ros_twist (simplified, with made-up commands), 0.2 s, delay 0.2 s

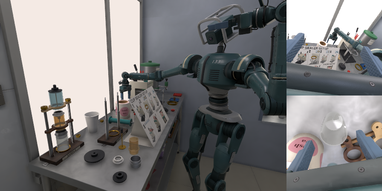R 487 -556 119, 0 0 -100, -86 -51 0, 82. L 354 253 617, 32 -94 -9, -93 -33 19, 110. Base. Camera 911 748 508, -40 -88 -26, -91 41 0

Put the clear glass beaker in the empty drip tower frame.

right_twist: {linear: {x: 0.007, y: -0.006, z: -0.041}, angular: {x: 0.00, y: 0.00, z: 0.00}}
right_gripper: {position: 0.082}
left_twist: {linear: {x: 0.000, y: 0.000, z: 0.000}, angular: {x: 0.00, y: 0.00, z: 0.00}}
left_gripper: {position: 0.110}
cmd_vel: {linear: {x: 0.000, y: 0.000}, angular: {z: 0.00}}
